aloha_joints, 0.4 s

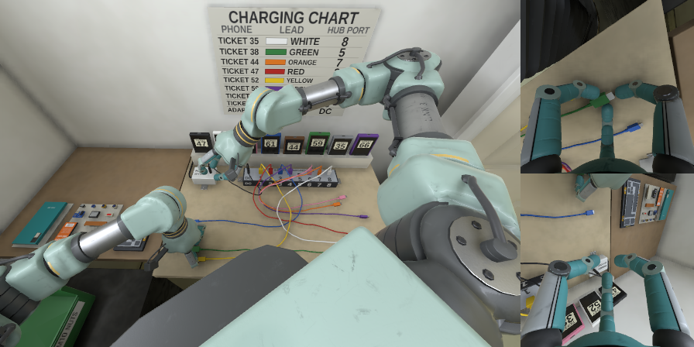R joints 96 56 -103 130 87 -53 69, 462 -129 182, 34 52 -78, 80 28 53, 25, tips 0 -21 146, 18 10 146, -18 10 146. L joints 61 16 -85 111 103 -119 9, 374 12 -1, 0 0 -100, 56 83 0, 25, tips 0 21 132, 18 -10 132, -18 -10 132. Torso joints 488. Base. Head -33 50. Camera 91 -44 599, 54 -35 -77, -54 -84 0
[1.064, 0.285, -1.490, 1.945, 1.793, -2.075, 0.153, 0.18, 0.000, 0.021, 0.132, 0.018, -0.010, 0.132, -0.018, -0.010, 0.132, 1.679, 0.980, -1.800, 2.262, 1.513, -0.927, 1.199, 0.18, 0.000, -0.021, 0.146, 0.018, 0.010, 0.146, -0.018, 0.010, 0.146, 0.488, 0.000, 0.000, 0.000, -0.575, 0.873]

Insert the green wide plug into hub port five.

[1.063, 0.285, -1.490, 1.944, 1.792, -2.075, 0.152, 0.02, 0.000, 0.017, 0.132, 0.013, -0.008, 0.132, -0.013, -0.008, 0.131, 1.679, 0.980, -1.800, 2.262, 1.513, -0.927, 1.199, 0.18, 0.000, -0.021, 0.146, 0.018, 0.011, 0.146, -0.018, 0.010, 0.146, 0.488, 0.000, 0.000, 0.000, -0.574, 0.873]
